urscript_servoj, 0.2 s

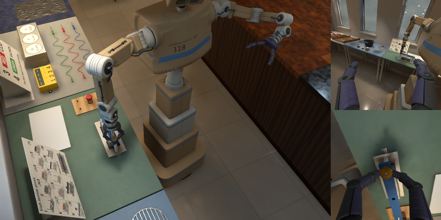R joints -49 121 -28 110 -8 1 -127, 180 -547 146, -1 1 -100, -43 -90 0, 24, tips 0 -20 146, 0 20 146. L joints 15 63 8 96 -78 51 137, 348 301 449, 17 -98 -14, -96 -20 19, 126, tips 0 75 146, 0 -74 147. Torso joints 723. Base. Camera 1051 -881 1528, -49 38 -78, 59 81 3
servoj([-0.8612, 2.1162, -0.4825, 1.9165, -0.1463, 0.0130, -2.2165]) # right
rq_move(207) # right
set_thumb([0.000, -0.020, 0.146]) # right
set_index([0.000, 0.020, 0.146]) # right
servoj([0.2637, 1.1005, 0.1464, 1.6739, -1.3697, 0.8947, 2.3891]) # left
rq_move(0) # left
set_thumb([0.000, 0.075, 0.146]) # left
set_index([0.000, -0.074, 0.147]) # left
set_torso([0.723])
set_base([0.000, 0.000, 0.0000])

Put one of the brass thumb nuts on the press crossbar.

servoj([-0.7884, 2.0351, -0.4460, 1.9108, -0.2685, 0.0025, -1.7189]) # right
rq_move(238) # right
set_thumb([0.000, -0.007, 0.141]) # right
set_index([0.000, 0.002, 0.139]) # right
servoj([0.2645, 1.1002, 0.1453, 1.6736, -1.3693, 0.8942, 2.3890]) # left
set_base([0.000, 0.000, 0.0001])
